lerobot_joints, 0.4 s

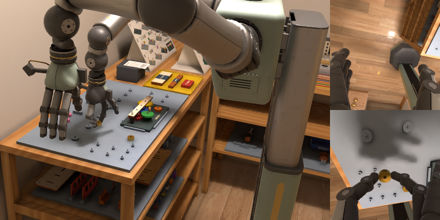R joints 99 9 -119 89 -64 9 -86, 526 -40 94, 0 -4 -100, -24 -97 4, 21, tips 0 -21 145, 23 94 136, 0 18 147, -23 90 138. L joints 151 59 -142 114 -83 26 -137, 447 393 325, 0 0 -100, 0 -100 0, 126, tips 0 76 145, 23 -74 147, 0 -74 147, -23 -74 147. Torso joints 796. Base. Camera 48 1259 806, 16 -89 -43, -98 -21 6
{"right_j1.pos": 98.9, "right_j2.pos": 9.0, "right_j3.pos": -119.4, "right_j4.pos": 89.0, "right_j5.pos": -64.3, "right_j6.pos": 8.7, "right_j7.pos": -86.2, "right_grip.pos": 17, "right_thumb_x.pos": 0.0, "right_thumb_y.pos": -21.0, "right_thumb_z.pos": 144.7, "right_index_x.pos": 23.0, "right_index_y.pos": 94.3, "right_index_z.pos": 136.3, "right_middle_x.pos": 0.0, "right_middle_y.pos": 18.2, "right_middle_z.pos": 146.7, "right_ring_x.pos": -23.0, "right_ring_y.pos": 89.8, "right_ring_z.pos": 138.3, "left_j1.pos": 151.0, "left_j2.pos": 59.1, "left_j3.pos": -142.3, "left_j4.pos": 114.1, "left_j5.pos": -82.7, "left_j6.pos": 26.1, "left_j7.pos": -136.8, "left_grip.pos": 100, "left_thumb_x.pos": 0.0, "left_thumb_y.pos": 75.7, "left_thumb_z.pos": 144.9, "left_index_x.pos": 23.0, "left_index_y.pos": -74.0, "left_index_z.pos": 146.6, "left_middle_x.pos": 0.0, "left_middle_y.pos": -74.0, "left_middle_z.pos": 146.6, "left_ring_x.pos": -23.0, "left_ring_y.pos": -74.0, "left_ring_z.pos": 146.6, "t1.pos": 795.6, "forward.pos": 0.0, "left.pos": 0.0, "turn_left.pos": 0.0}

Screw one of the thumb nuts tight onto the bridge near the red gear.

{"right_j1.pos": 106.8, "right_j2.pos": 21.8, "right_j3.pos": -125.5, "right_j4.pos": 108.4, "right_j5.pos": -59.7, "right_j6.pos": 4.8, "right_j7.pos": -118.6, "right_grip.pos": 5, "right_thumb_x.pos": 0.0, "right_thumb_y.pos": -16.6, "right_thumb_z.pos": 143.3, "right_index_x.pos": 23.0, "right_index_y.pos": 94.3, "right_index_z.pos": 136.5, "right_middle_x.pos": 0.0, "right_middle_y.pos": 11.8, "right_middle_z.pos": 144.2, "right_ring_x.pos": -23.0, "right_ring_y.pos": 88.7, "right_ring_z.pos": 139.1, "left_j1.pos": 151.0, "left_j2.pos": 59.0, "left_j3.pos": -142.3, "left_j4.pos": 114.1, "left_j5.pos": -82.6, "left_j6.pos": 26.0, "left_j7.pos": -136.8, "left_grip.pos": 100, "left_thumb_x.pos": 0.0, "left_thumb_y.pos": 75.7, "left_thumb_z.pos": 144.9, "left_index_x.pos": 23.0, "left_index_y.pos": -74.0, "left_index_z.pos": 146.6, "left_middle_x.pos": 0.0, "left_middle_y.pos": -74.0, "left_middle_z.pos": 146.6, "left_ring_x.pos": -23.0, "left_ring_y.pos": -74.0, "left_ring_z.pos": 146.6, "t1.pos": 795.6, "forward.pos": 0.0, "left.pos": -0.1, "turn_left.pos": 0.0}
